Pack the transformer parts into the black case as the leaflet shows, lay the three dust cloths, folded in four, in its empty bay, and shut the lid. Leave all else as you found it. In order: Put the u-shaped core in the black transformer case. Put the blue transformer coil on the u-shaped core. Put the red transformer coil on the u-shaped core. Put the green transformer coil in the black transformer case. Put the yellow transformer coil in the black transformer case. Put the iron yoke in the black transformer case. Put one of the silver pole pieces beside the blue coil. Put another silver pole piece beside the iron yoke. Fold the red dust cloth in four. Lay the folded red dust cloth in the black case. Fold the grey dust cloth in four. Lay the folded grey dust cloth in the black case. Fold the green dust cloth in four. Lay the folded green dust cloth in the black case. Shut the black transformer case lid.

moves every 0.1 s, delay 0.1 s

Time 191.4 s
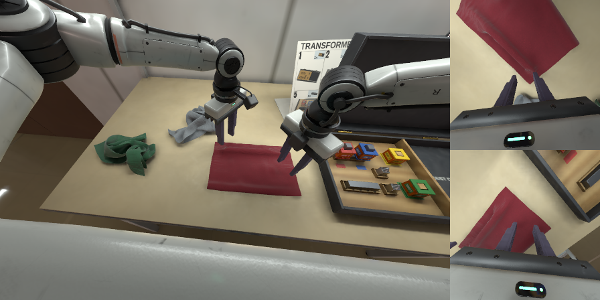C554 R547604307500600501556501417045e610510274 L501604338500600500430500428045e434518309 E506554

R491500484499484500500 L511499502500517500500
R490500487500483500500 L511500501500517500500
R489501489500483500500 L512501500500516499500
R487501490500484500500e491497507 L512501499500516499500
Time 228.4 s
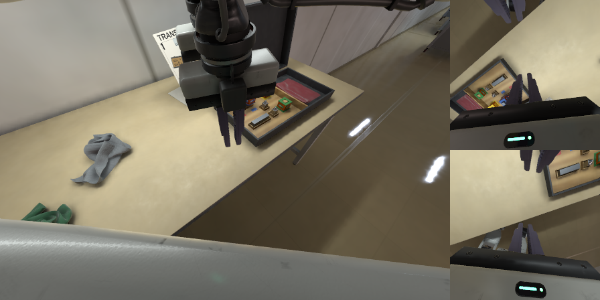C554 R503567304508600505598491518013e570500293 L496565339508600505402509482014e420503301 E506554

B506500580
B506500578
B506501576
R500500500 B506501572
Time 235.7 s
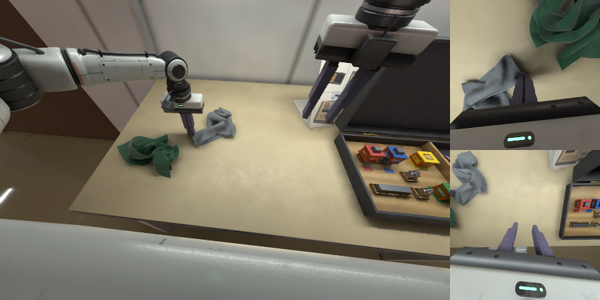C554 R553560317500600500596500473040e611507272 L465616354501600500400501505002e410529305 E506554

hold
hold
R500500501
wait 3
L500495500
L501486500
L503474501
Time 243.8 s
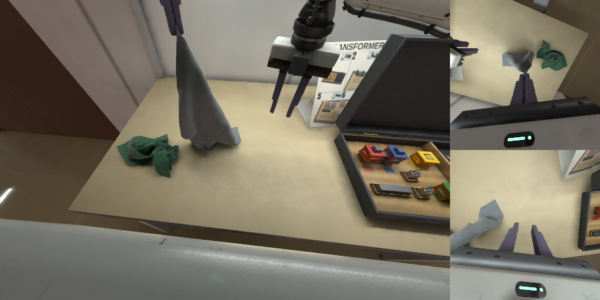C554 R539575339500600499591500458036e593512288 L473528343500600500408500460002e427478287 E506554

R486512514501503500500 L488512500500490500500
R485513514500503500500 L488512499500490500500
R485512513500503500500 L488512499500490500500
R485512513501503500500 L488513500500490500500
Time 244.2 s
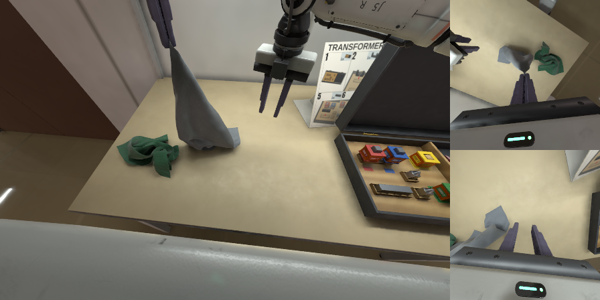C554 R532581345500600499589499454036e584515292 L467534343500600500416500446002e420479286 E506554

R484512512501503500500 L488513500500490500500
R484513512500503500500 L488513499500489500500e484508501
R484514511500503500500 L488513499500489500500
R484514510501503500500 L489514500500490500500
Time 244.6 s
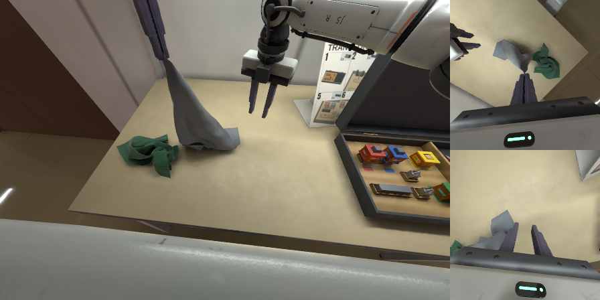C554 R525587351501600499586499450036e575519296 L462540343500600500425500433002e414482286 E506554

R484514508501504500500 L489514500500490500500
R484514508501504501500 L489514499500490500500
R483515507500503500500 L489514499500490500500e486510501
R484516506500503500500 L489514499500490500500
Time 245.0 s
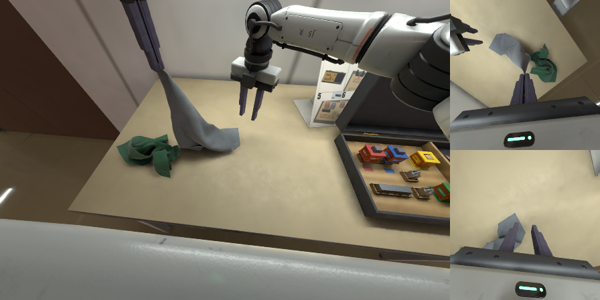C554 R518593354500600499584499445036e567523298 L457546342500600500437500423002e408485286 E506554

R485515505501503500500 L489513500500491500500
R488513504501502500500 L491511499500492500500
R490511502500502500500 L493509499500493500500
R492508501 L495507500500495500500
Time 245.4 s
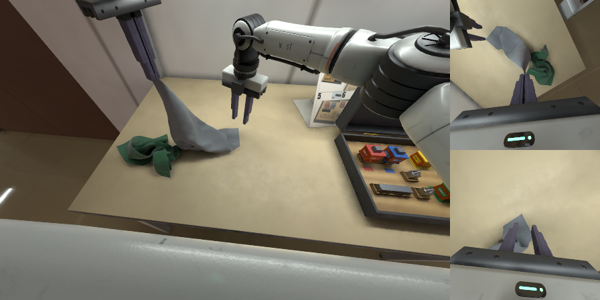C554 R512599356501600500581499442036e560527298 L453551342500600500447500415002e404487285 E506554

R496504501 L497504500
R499501501 L499501500500499500500
hold
hold
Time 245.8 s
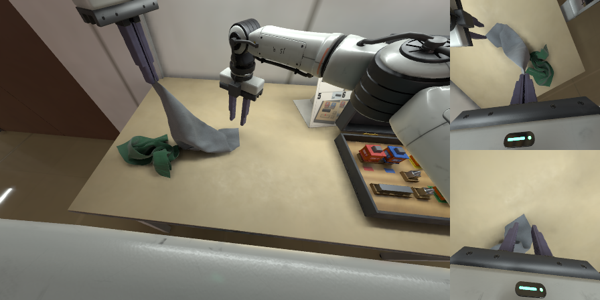C554 R511600356500600500581500442036e558527298 L452552342500600500449500414002e403487285 E506554

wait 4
R496509500500503500500
R493519499500507500500
R493524499500507500500
R495523500500506500500
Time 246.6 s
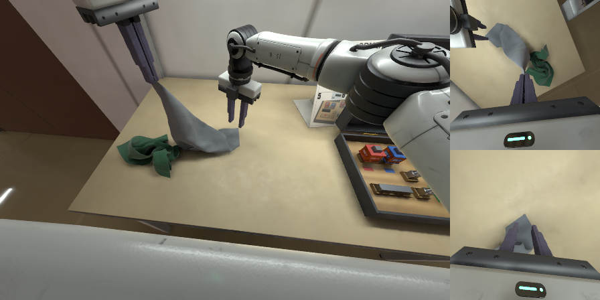C554 R509606356500600500577499436036e556531299 L452552342500600500449500414002e404487285 E506554

R496523500500505500500
R498522499
R499514499
hold
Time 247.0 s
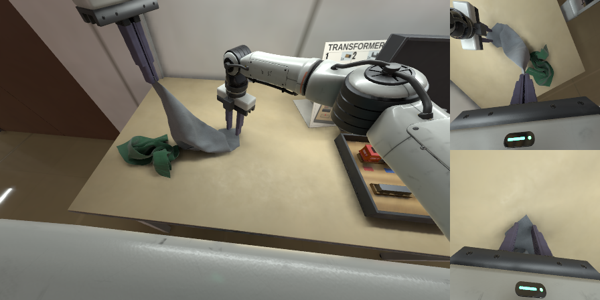C554 R508615356500600499573499432036e554536298 L452552342500600500449500414002e404487285 E506554

hold
hold
hold
R500501500
R500502500
R500503500
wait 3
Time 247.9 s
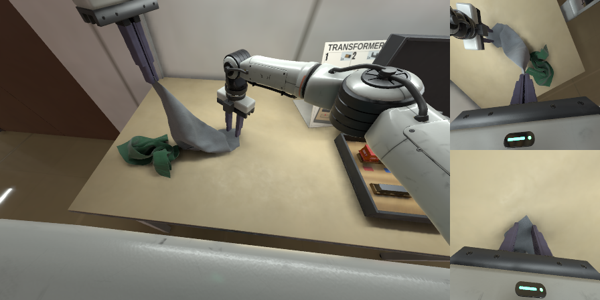C554 R508616356500600500574500432036e554536299 L452552342500600500449500414002e404487285 E506554

hold
R500503500500500500493
hold
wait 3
R500504500500500500493
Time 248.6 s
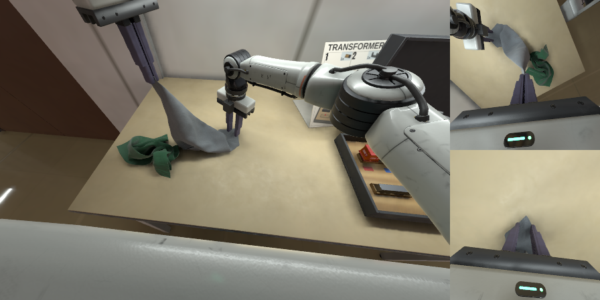C554 R508616356500600500574500432029e555536299 L452552342500600500449500414002e404487285 E506554

hold
R501503500500500500493
hold
R500504500500501500494
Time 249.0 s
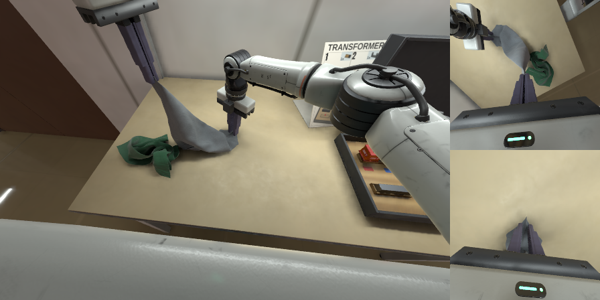C554 R508616356500600500574500432015e555536299 L452552342500600500449500414002e404487285 E506554

hold
R500504500500500500497
hold
R501503500500500500497
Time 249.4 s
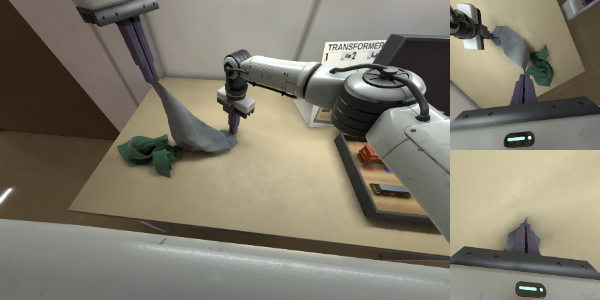C554 R508616356500600500573500432003e555536299 L452552342500600500449500414002e404487285 E506554

hold
R501504500
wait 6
R501503500
hold
hold
hold
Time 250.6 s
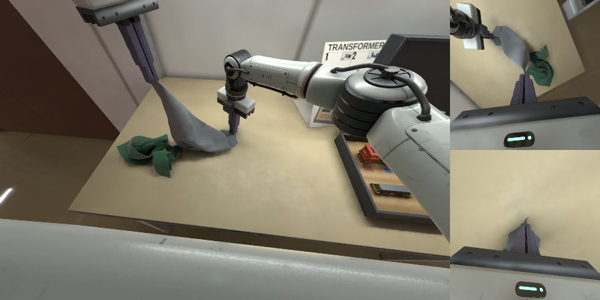C554 R508615356500600500573501432002e555536299 L452552342500600500449500414002e404487285 E506554

R502496499499501499500 L500500501500499500500
R503488498499502499500 L501499501500498500500
R505478498500503500500 L501498502500497500500
R507472497500505500500 L501497502500496500500
R508471496499506500500 L502497502500496500500
